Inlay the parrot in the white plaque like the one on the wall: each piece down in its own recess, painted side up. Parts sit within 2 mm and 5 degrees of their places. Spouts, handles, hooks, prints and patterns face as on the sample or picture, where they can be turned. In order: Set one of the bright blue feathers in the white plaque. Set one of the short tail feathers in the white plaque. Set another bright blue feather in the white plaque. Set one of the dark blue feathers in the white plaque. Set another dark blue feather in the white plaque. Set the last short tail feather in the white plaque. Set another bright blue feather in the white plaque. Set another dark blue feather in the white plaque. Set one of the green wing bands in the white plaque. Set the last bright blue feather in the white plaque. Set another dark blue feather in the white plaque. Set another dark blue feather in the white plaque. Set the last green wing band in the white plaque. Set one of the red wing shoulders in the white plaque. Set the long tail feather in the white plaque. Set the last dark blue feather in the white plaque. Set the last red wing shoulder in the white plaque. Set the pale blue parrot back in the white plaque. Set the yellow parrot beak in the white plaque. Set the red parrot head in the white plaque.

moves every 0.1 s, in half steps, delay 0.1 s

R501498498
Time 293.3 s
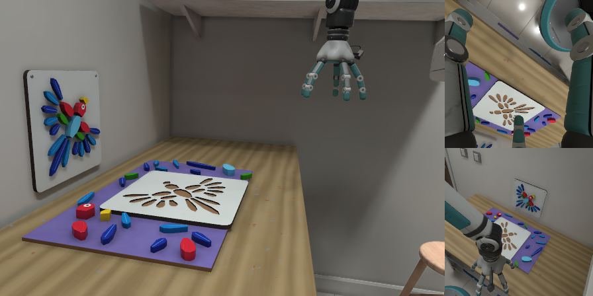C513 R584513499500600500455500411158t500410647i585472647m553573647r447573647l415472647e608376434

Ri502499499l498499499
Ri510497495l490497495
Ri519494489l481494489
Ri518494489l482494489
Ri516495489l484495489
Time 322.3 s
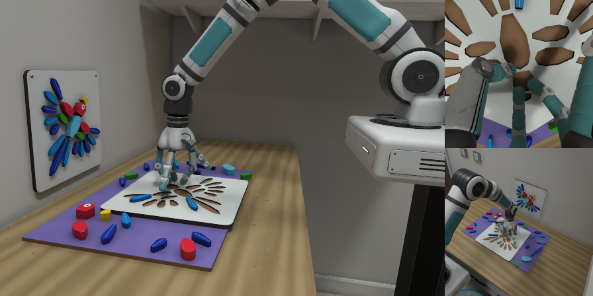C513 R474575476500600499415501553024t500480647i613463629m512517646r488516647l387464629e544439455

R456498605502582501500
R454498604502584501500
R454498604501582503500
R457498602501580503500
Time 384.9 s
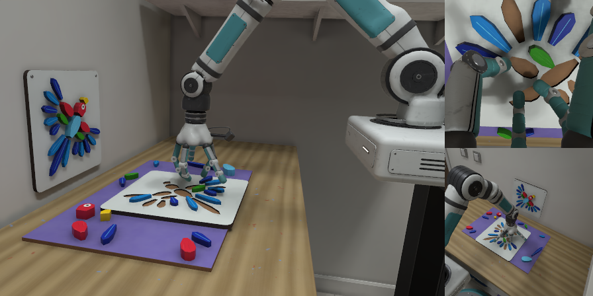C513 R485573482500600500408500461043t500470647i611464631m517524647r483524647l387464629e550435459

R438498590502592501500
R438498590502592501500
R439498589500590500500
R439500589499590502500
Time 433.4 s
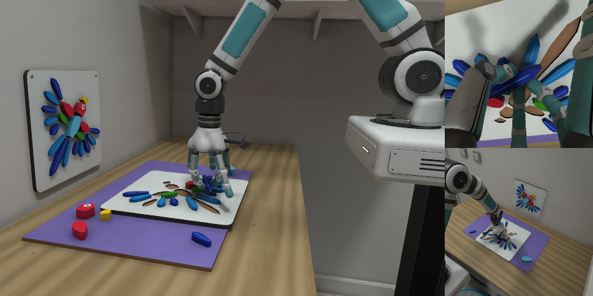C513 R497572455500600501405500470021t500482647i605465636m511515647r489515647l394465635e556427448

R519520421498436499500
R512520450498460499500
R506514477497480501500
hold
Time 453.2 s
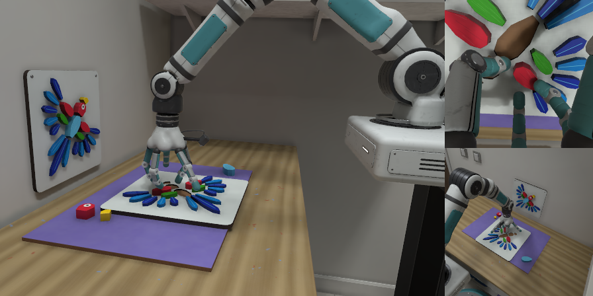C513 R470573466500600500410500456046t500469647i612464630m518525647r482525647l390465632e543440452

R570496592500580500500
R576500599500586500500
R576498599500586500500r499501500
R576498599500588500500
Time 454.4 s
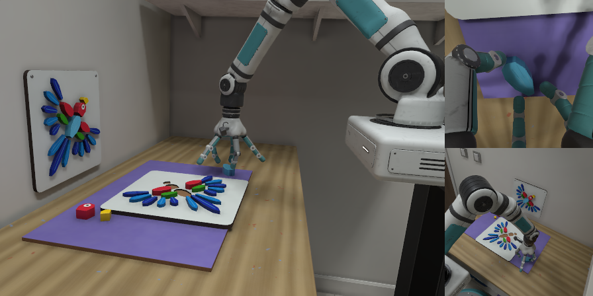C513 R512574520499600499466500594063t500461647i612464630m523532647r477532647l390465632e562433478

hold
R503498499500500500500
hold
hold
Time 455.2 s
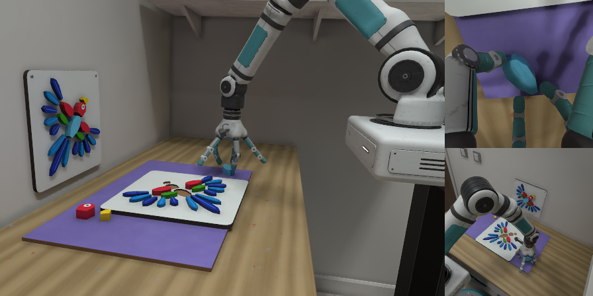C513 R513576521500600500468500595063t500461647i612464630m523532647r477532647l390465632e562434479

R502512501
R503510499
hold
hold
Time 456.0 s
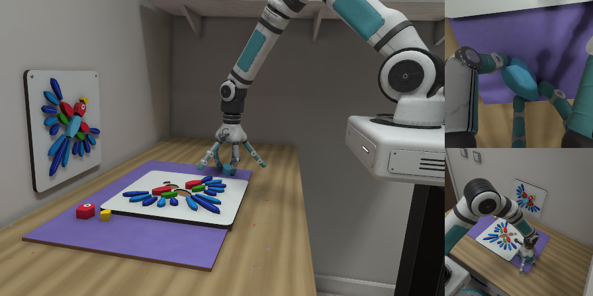C513 R513579521500600500468500595056t500465647i612464630m521529647r479529647l390465632e561436480

Rt500502499m499498499r501499499
Rt500503499i498501502m498497499r502498499l498499498
Ri496501503m498497498l499500499
Rt500503499i495501504m498498499l500500499
Ri496501503
Ri498501502l499500499
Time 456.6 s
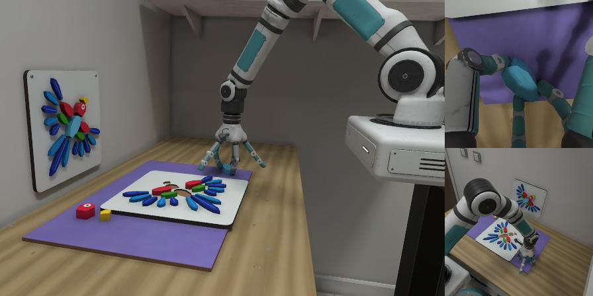C513 R513579521500600500468500595053t500466647i609465633m520528647r479528647l392465634e561436480

hold
hold
hold
Ri499500501
R501498498
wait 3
R501490498500496500500
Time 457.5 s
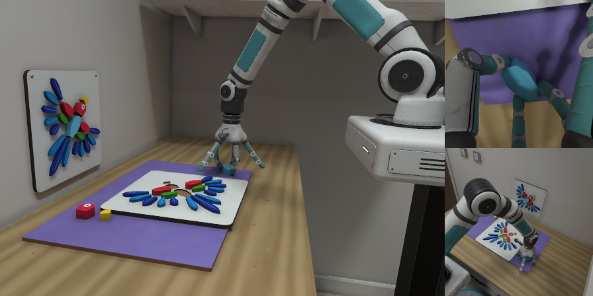C513 R513579521500600500468500595053t500466647i606465635m520528647r479528647l394466635e561436480

R499480493500490500500
R492468483500474500500
R486460474500456500500
R479460464500436500500
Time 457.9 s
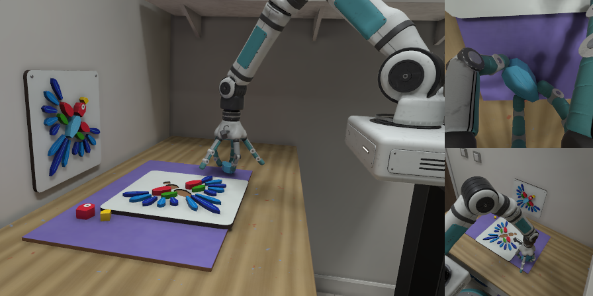C513 R512575519500600500459500591053t500466647i606465635m520528647r479528647l394466635e562434478

R475466458500420500500
R473478452500412500500
R473490450500410500500
R473496450498410499500
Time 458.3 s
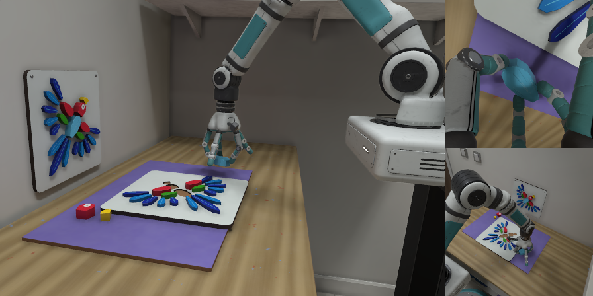C513 R506568510500600500416500555053t500466647i606465635m520528647r479528647l394466635e562430471

R472498452497410501500
R472498452499410502500
R474498451500410500500
R474498451500410500500
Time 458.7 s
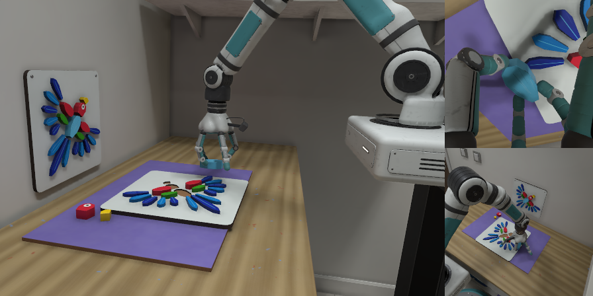C513 R500568500500600500401500490053t500466647i606465635m520528647r479528647l394466635e559430466

R472498452499410502500
R472498452499410502500
R472498452500410500500
R473500450500410500500
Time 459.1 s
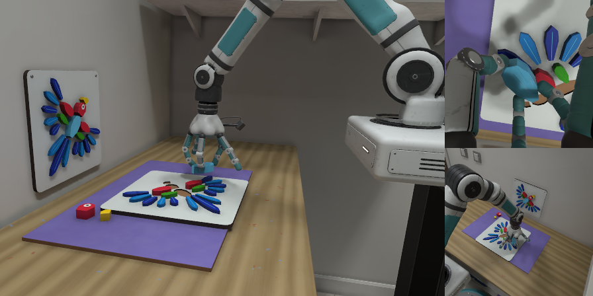C513 R493568489500600500430500429053t500466647i606465635m520528647r479528647l394466635e557430461

R473498452500410500500
R473498452499410502500
R473498452497410501500
R473504452500412500500
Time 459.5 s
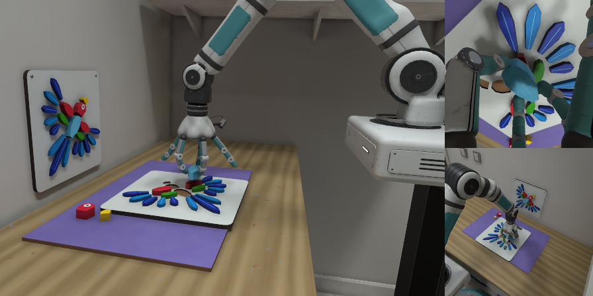C513 R486568478500600500490500400053t500466647i606465635m520528647r479528647l394466635e553431457

R474510455500416500500
R478520461500430500500
R482524472499446502500
R492522483499466502500
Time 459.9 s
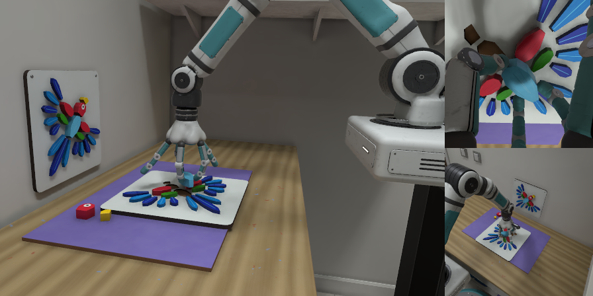C513 R480571468500600500550500413053t500466647i606465635m520528647r479528647l394466635e549434453

R499514493499484502500
R501506498500494500500
R502502501
hold
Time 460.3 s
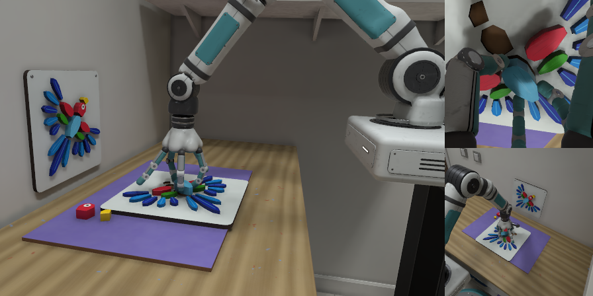C513 R479574466500600500564500423053t500466647i606465635m520528647r479528647l394466635e546436452

hold
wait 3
R501496503
hold
hold
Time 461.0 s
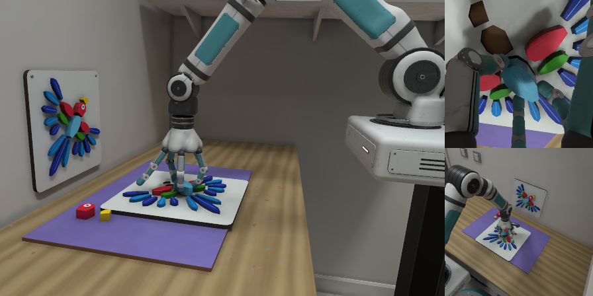C513 R479574466500600500564500423053t500466647i606465635m520528647r479528647l394466635e546436452

hold
R504502502
R504504502
R502506501
R502508501
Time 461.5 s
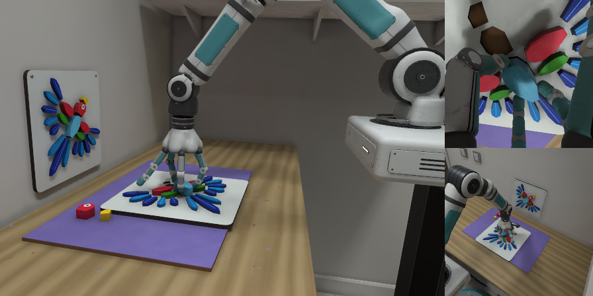C513 R479575466500600500564500423053t500466647i606465635m520528647r479528647l394466635e546436452

R502508501
R502506501t500502499m498499499l498499498
Rt500501500m499500500r501499500l499500499
Rt500499500m501500500r500501500l499500500
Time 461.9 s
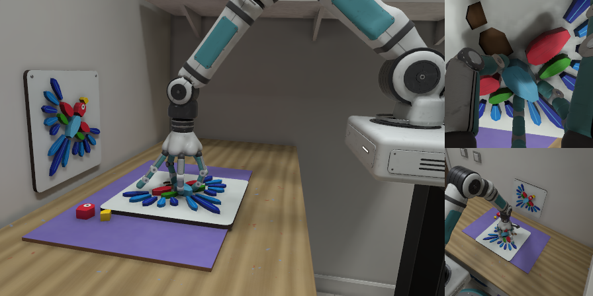C513 R479577466500600500564500423053t500466647i606465635m520528647r479528647l394466636e545438452

Rm501500500
Rt500499500m501501500r499501500
Rt500499500r499501500l499500500
Rt500498500m501502500r499502500
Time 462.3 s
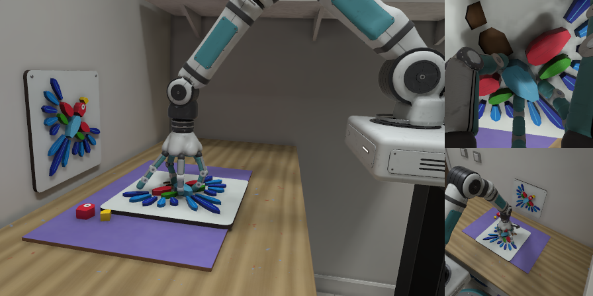C513 R479577466500600500564500423056t500465647i606465635m521528647r479529647l394466636e545438452

Ri503499498r500501500l498499498
Ri505499496m500501500r501500500l496498496
Ri505499496l496498496
Ri504499496m499500499l493497494
Rl493497494
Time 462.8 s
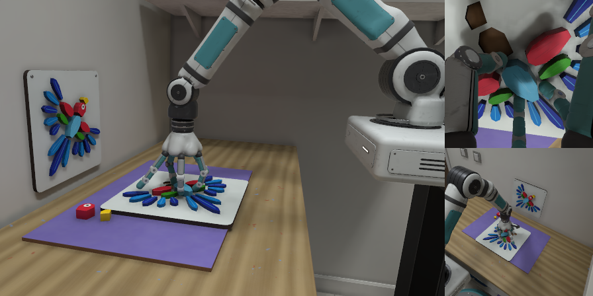C513 R479577466500600500564500423059t500463647i610464632m522530647r478530647l394466635e545438452

Ri502499498l493498494
Ri504499496l497499497
R502492501i504499496l499500499
R502484501t500501499
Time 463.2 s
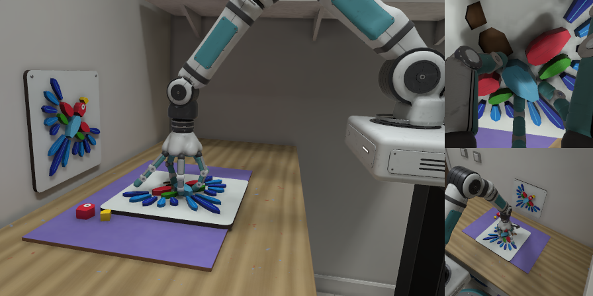C513 R479577466500600500564500423058t500463647i611464631m521530646r479530647l388464630e545438452

R499478497500502500500i503499497l498499498
R493476492500506500500t500503500i502499498m500499501r501498500l498499498
R477478474500518500500t500506500m498496500r503495499
R459486455500528500500t500509500m495493500r505492500
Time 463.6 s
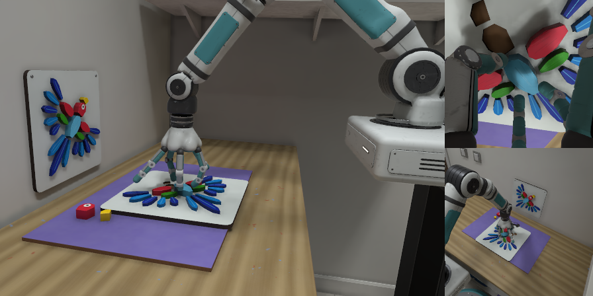C513 R478573465500600500562500422057t500464646i611464631m521530647r479530647l388464630e547436451

R442494436500540500500t500510500m494491500r506491500
R430496423499548502500m493491500r506491500
R424498416499552502500t500505500m497496500r503495500
R425498415500554500500t500504500m497495500r503496500
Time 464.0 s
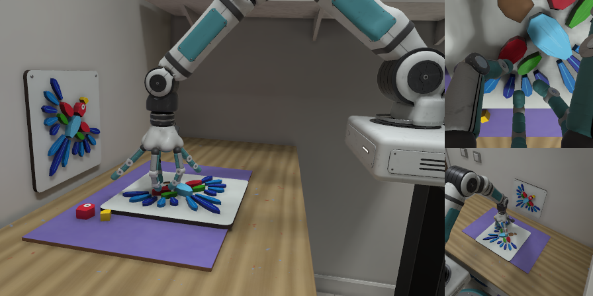C513 R466571452500600500537500407036t500475647i611464631m516521647r485521647l387463629e541440445

R425500415500554500500t500503499i501500499m499498499r502498499l501500501
R427502420499552502500t500501500m499499500r501499500l500500499
R439510432499546502500t500501500i502499498m499499500
R454514448497536501500i503499497
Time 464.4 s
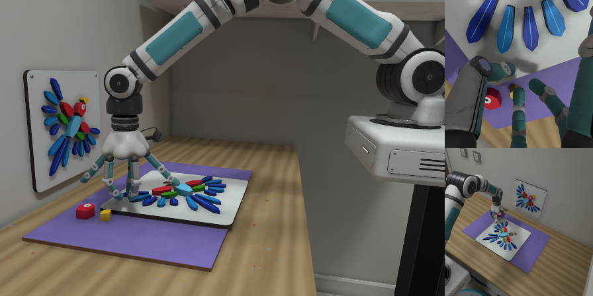C513 R448572434501600501498501400027t500479646i611464631m513518646r487517647l388463630e533452436

R470514469497522501500
R487510485499510502500i501499499l498500498
R497504497i501499498
Rl498499498
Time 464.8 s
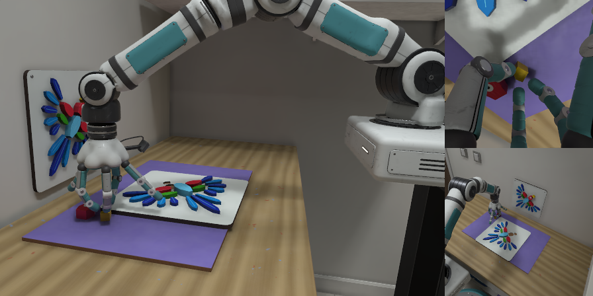C513 R441575425501600500479500402027t500479646i612464630m513517647r487517647l391465633e528460433

Rl495498495
Ri502500498l495498495
R504500502i502500498
R502502501l497499498
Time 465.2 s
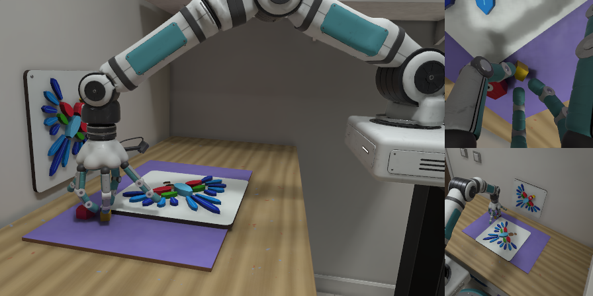C513 R441575425500600500479500402027t500479646i609464633m513517647r487517647l391465633e528460433

R502506501i502499498
R502510501i502499498l496499496
R504514502l497499497
R502512501
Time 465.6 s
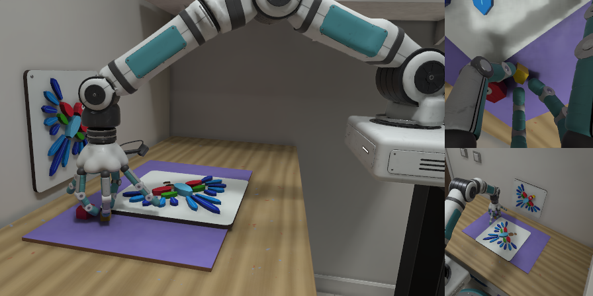C513 R441578425500600500479500402027t500479646i608465634m513517647r487517647l388464630e528462433

R502508501
hold
R504500502
Rt500501500i505498495m499498500r502498500
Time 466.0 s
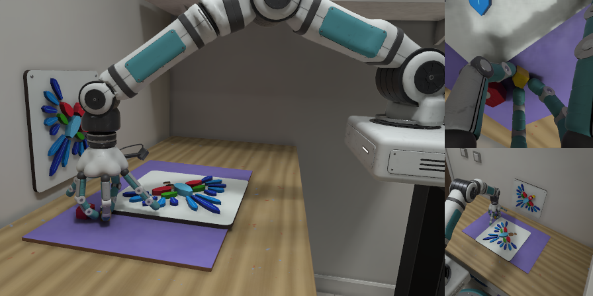C513 R441580425500600500479500402027t500479646i608465634m513517647r487517647l387463629e527463432

Rt500505500m497496500r504495500
Rm497496500
Rt500505500m496495499r504495499
Rt500501499m498498498r502498498l500500501
Ri503500498r501498498l502501502
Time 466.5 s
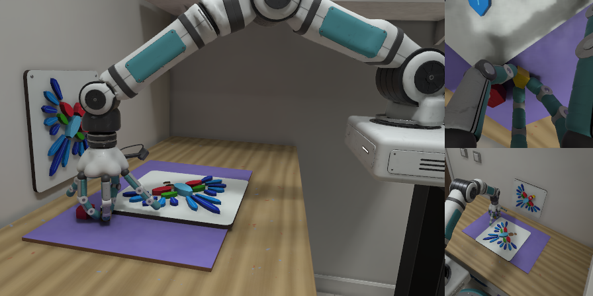C513 R441580425500600500479500402019t500483647i609464633m511514648r490514648l387463629e527463432

Ri502500498m499499499l503501503
Rt500502499i501500499l502501502
hold
Ri498500501r501500500
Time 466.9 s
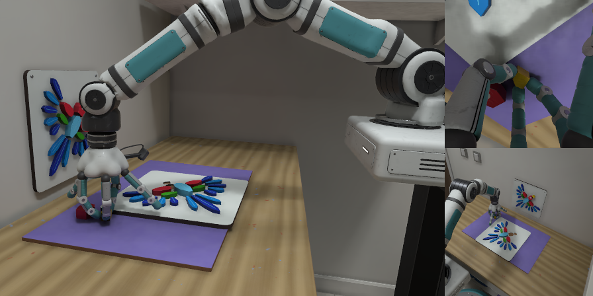C513 R441580425500600500479500402019t500482647i610464632m511514647r490513647l390464632e527463432

hold
R501496503
R501490503
R504482506
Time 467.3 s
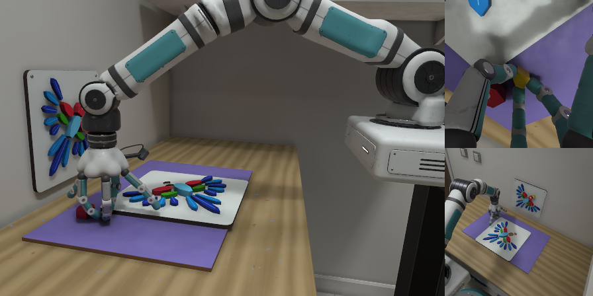C513 R441580425500600500479500402020t500482647i608464633m511514647r490514647l390464632e527463432

R509472518
R517466534500498500500
R527468561500496500500
R536474585500494500500
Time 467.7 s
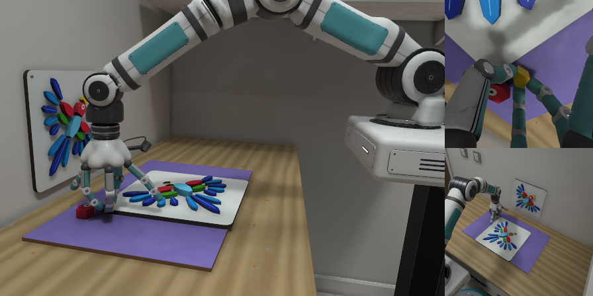C513 R442575429500600500480500402020t500482647i608464633m511514647r490514647l390464632e529458434

R543484603500492500500
R544494609500492500500
R545498611500494500500
R547498612500494500500
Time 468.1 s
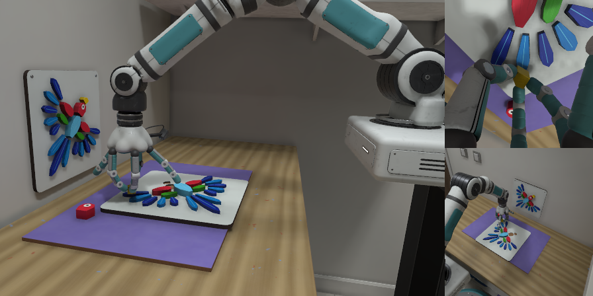C513 R451571450500600500485500401020t500482647i608464633m511515647r490514647l390464632e534450444

R548500610500492500500
R546502605500492500500
R539508591501494498500
R531514572503496499500
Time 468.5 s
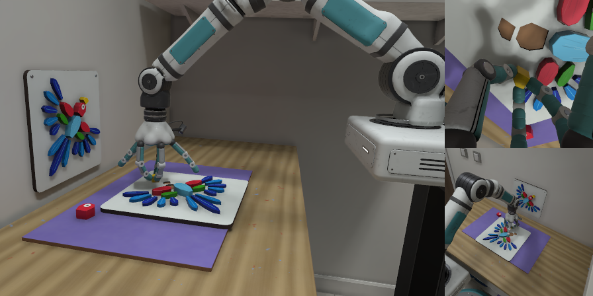C513 R461572473500600499491499400020t500482647i608464633m511514647r490514647l390464632e539445456

R519516544
R510512520500498500500
R504506506
R501500503
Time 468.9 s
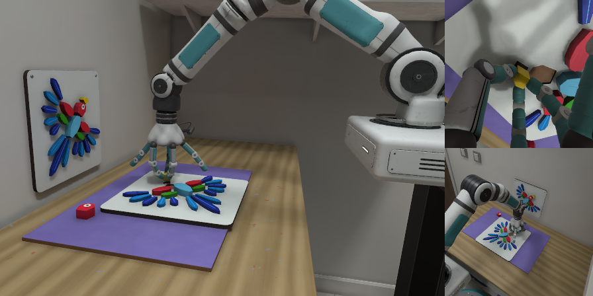C513 R466575484500600500493500400020t500482647i608464633m511515647r490514647l390464632e540446461

Ri500500501m499498498
hold
hold
R501500498i501500500m499498499
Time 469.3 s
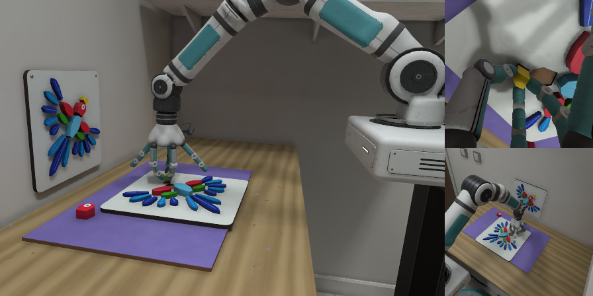C513 R466575484500600500493500400019t500482647i609464632m511514646r490514647l390464632e540447461

R499502497
R497502497500498500500
R497502497
R501504498
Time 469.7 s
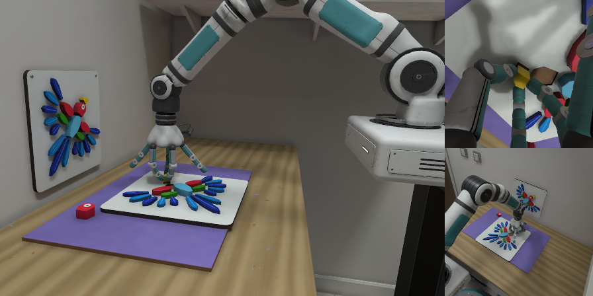C513 R465576484500600500494500400020t500482647i609464633m511514646r490514647l390464632e539447461

R503506499
R502506501
R502506501m499499500
Rt500501500
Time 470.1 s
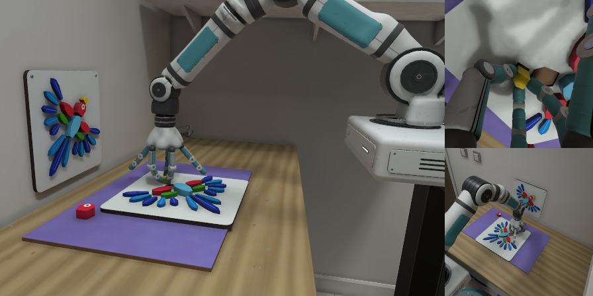C513 R465577483500600500494500400019t500483647i609464633m511514646r490514647l390464632e539448461

Rt500499500i501500500m500501500r500501500l499500500
Rm501501500r499501500
R501500503t500498500r499502500
Rt500499500i500500501r499501500l500500501
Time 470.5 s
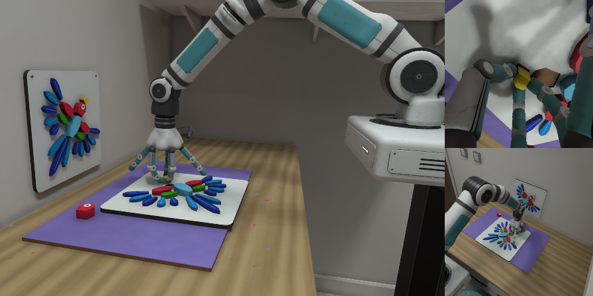C513 R465578483500600500494500400021t500482647i608465633m511515647r490514647l390465632e538448461

Ri501500500r499501500l499500500
Ri502499499l499499499
Ri503499498l498499498
Ri503499497
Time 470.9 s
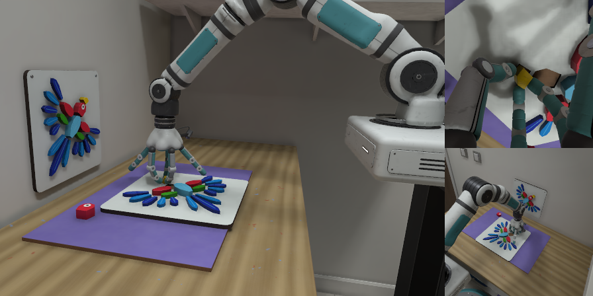C513 R465578484500600500494500400023t500481647i610464632m512515647r489515647l390465632e538449461

hold
hold
Rl499500499
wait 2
R506498505500514500500t500497500m501503500r498503500
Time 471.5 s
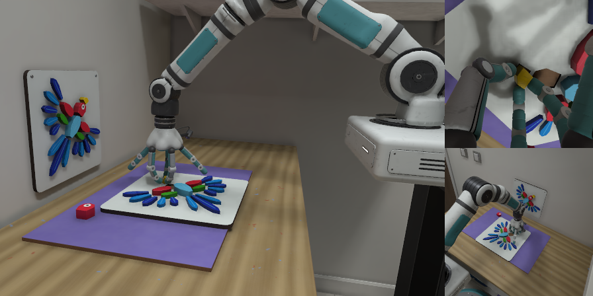C513 R465578484500600500494500400023t500481647i612463630m512515647r489516647l388464630e538449461

R508498510502530501500
R509498509502536501500m501502500
R509498504500534500500r499501500
R508498502500522500500
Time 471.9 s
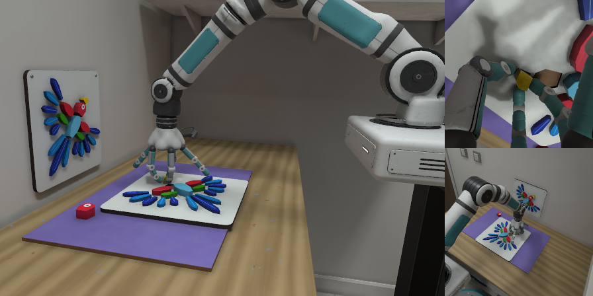C513 R466578485500600500476500403028t500478647i612463629m513518647r487518647l387464629e539448461

R507498499
R508498497
R508498497
R507498499
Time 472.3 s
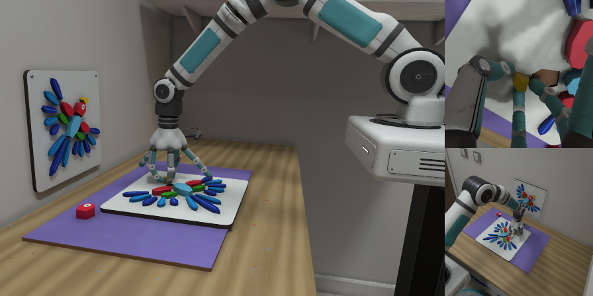C513 R467578485500600501467501406029t500478647i612463629m513518647r487518647l387464629e539447461

hold
R504500500
hold
R498498499
